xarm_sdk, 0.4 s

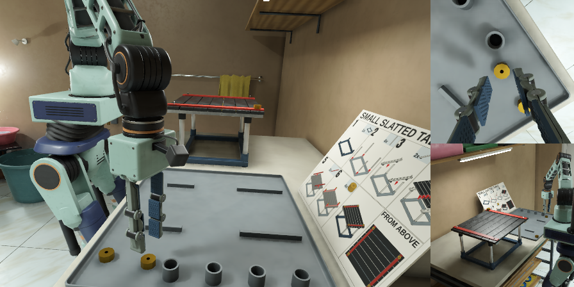R 350 -488 73, 0 0 -100, -40 -92 0, 35. Base. Camera 474 -890 362, -2 96 -28, 100 4 5
arm.set_servo_cartesian([350.3, -487.9, 73.0, -180.0, -0.1, -23.7])
arm.set_gripper_position(219)
base.move(0.0, 0.0, 0.0)

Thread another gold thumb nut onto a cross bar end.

arm.set_servo_cartesian([351.8, -487.4, 41.1, -180.0, -0.1, -23.7])
base.move(0.0, -0.2, 0.0)
